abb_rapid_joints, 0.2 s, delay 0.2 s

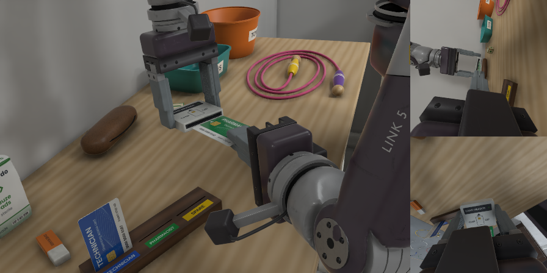R joints 13 14 36 97 11 36 55, 406 -247 122, -3 12 -99, -97 -22 0, 70. L joints -16 29 66 71 -76 -79 -75, 381 -126 131, 0 -99 -12, -3 12 -99, 0. Torso joints 802. Camera 562 265 392, -28 -81 -51, -93 37 -8
T_ROB_R: MoveAbsJ [13.5,14.2,36.2,96.7,10.6,36.4,55.0], vmax, fine, tool0;
T_ROB_R: g_MoveTo 69.5;
T_ROB_L: MoveAbsJ [-16.3,29.4,66.2,70.6,-75.6,-79.1,-74.9], vmax, fine, tool0;
T_ROB_L: g_MoveTo 0.0;
Set_torso [802.2];

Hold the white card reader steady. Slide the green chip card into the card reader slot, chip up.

T_ROB_R: MoveAbsJ [13.5,14.2,36.2,96.7,10.6,36.4,54.9], vmax, fine, tool0;
T_ROB_R: g_MoveTo 59.2;
T_ROB_L: MoveAbsJ [-17.1,29.7,65.8,70.2,-74.7,-78.7,-74.5], vmax, fine, tool0;
